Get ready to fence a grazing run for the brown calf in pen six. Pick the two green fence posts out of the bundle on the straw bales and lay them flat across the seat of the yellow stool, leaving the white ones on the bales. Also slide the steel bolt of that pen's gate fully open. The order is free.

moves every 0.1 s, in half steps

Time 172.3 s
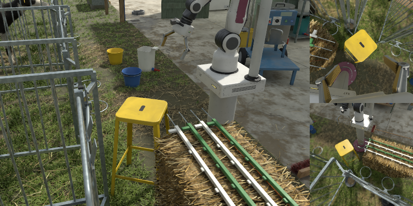C529 R524632638460592497432473568144

R500500500500500500460
R489500491502492501460
R474502478503482502460
R453506456505466506500
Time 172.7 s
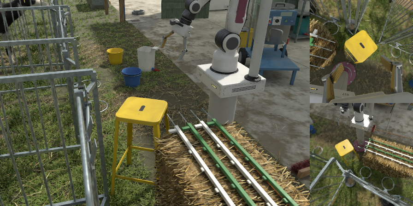C529 R522632637460592496429472564114

R432510437509450512460
R420516420509438517460
R414520408513430523460
R415522401515426527473
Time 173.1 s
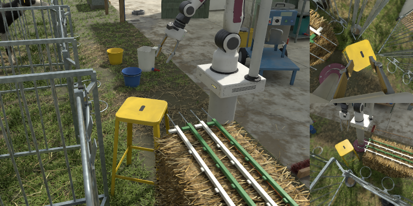C529 R511635625455589488416463538053

R417526398520426530500
R421528396520428533500
R431526406521438532500
R446520420518448526500
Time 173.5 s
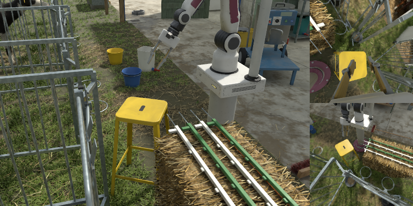C529 R499639611448583480415447503046

R459516433516460522500
R467514441514466521500
R470514444514470518500
R467512441515470519500
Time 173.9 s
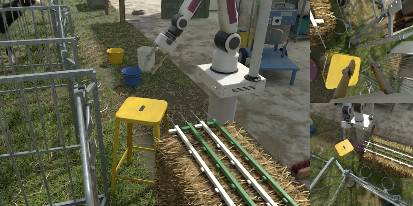C529 R494641602444579476422440483046

R460516431523466523500
R454518419526462528500
R448522407533456533500
R439522392539450538500
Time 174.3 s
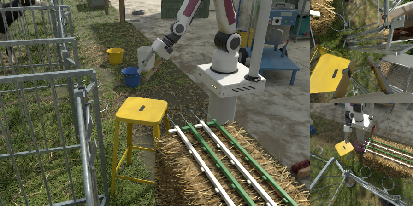C529 R487644591438574475436434461046

R435524381545446540500
R432524369551444545500
R430524362554444547500
R429522356558446550500
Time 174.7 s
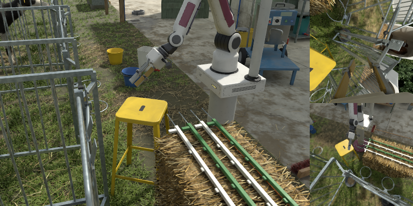C529 R476647572430566474467437430046

R429522354559448551500
R429520354559450551500
R429520354561452552500
R430518355559456551500
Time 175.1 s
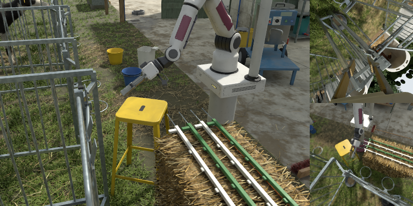C529 R466651550421555474501458409046

R432518359558458550500
R436516370553464546500
R441514383547468541500
R446514403537474534500
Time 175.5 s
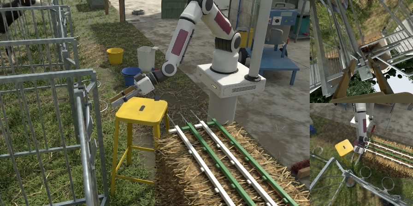C529 R456653531414543472525487404046

R451514419528480526500
R457512438517486518500
R464512455
R475508473504496505500
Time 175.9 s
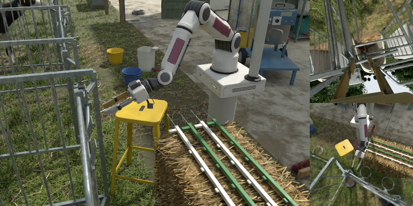C529 R450655521412538470532499405046

R485504486
hold
hold
hold
R498502499
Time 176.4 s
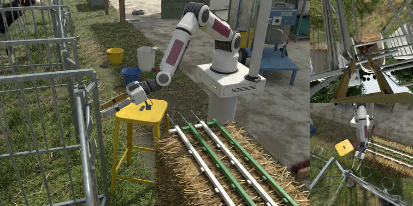C529 R449656520412538470532500405046

R492512491498500506500
R481524482496498512500
R466532476495498516500
R451530475494498518500
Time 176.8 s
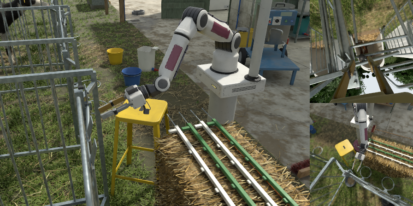C529 R446659518411533469533500406046

R443526476
R442522477
R449518481
R455514483
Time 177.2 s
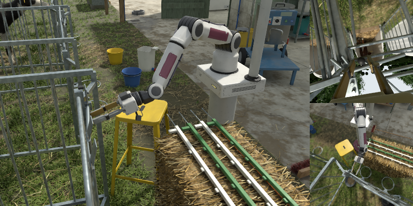C529 R437662514409528468533500406046

R463510486
R470508490
R481506492
hold
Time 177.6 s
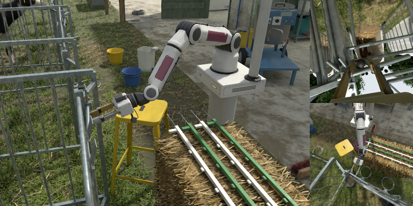C529 R433663513409528468533500406046

hold
R498500499500500500460
R500500500500500500460
R500500500500500500460
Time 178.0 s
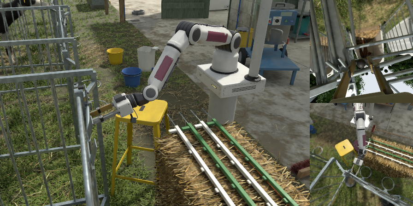C529 R433663513409528468533500406037

R500500500500500500460
R501500498500500500469
hold
R502500497
R505500484
R510500467
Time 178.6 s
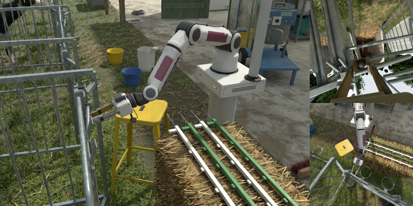C529 R432663513409528468533500406030

R516500447
R521500428
R524500420
R524500417
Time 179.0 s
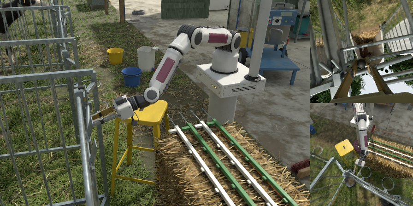C529 R434663506409528469532500405030

R524500420
R522500426
R520500435
R518500441
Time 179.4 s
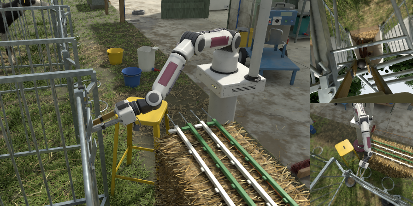C529 R437663497409528470531500405030

R516500449
R513500457
R512500469
hold
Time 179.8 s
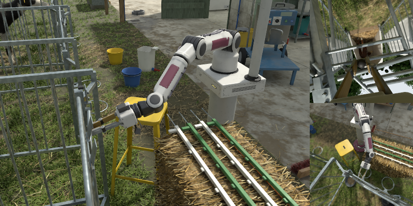C529 R438663493409528470531500405030

hold
R510500475
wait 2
R505500486
R502500497500494500523
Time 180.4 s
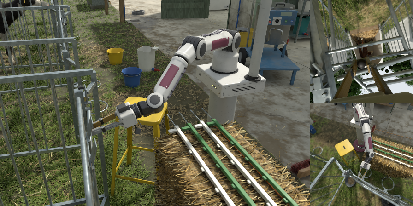C529 R438663493408528471530500405030

R502500501
hold
hold
R498500503
